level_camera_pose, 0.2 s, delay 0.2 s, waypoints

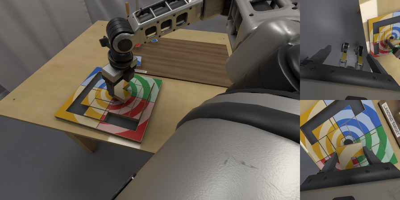R -114 351 346, -22 96 15, 56 0 83, 78. L -327 122 87, 0 100 0, 70 0 72, 110. Base. Head -46 52. Camera 1190, 0 78 62, 100 0 0
R472588337478596515556500583078 L418530272500600500570500572110 B500500500 E500500

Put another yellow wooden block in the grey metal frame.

R472588337478596515556500583068 L418531272 B464499547 E501500
